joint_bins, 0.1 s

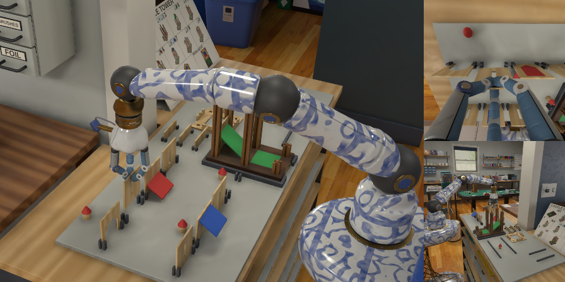R joints -35 53 -39 59 31 77 120, 634 168 131, 1 0 -100, -48 -88 -1, 0, tips 0 -7 146, 5 2 146, -9 5 146. Torso joints 528. Base. Camera 36 1105 991, 32 -76 -57, -91 -41 4

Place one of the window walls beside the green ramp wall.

137 130 130 116 126 138 115 42 128 128 128 128 128 128 128 128 128 128 128 128 128
